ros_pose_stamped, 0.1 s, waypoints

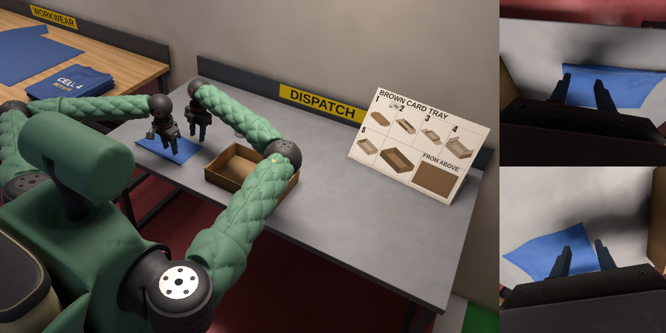R 778 309 70, -10 5 -99, -15 -99 -3, 44. L 656 344 68, 11 1 -99, 14 99 3, 44. Base. Camera -215 -585 1054, 64 41 -65, 55 -83 2
right_pose: {position: {x: 0.7775, y: 0.3090, z: 0.0703}, orientation: {x: -0.996, y: 0.074, z: 0.054, w: 0.020}}
right_gripper: {position: 0.0441}
left_pose: {position: {x: 0.6556, y: 0.3443, z: 0.0679}, orientation: {x: 0.072, y: 0.996, z: 0.009, w: 0.054}}
left_gripper: {position: 0.0443}
base: {forward: 0.0000, left: 0.0000, turn_left: 0.000}

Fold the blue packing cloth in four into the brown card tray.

right_pose: {position: {x: 0.7830, y: 0.3179, z: 0.0479}, orientation: {x: -0.998, y: 0.002, z: 0.056, w: 0.007}}
left_pose: {position: {x: 0.6672, y: 0.3167, z: 0.0474}, orientation: {x: 0.000, y: 0.999, z: 0.006, w: 0.051}}
base: {forward: 0.0002, left: 0.0001, turn_left: 0.001}
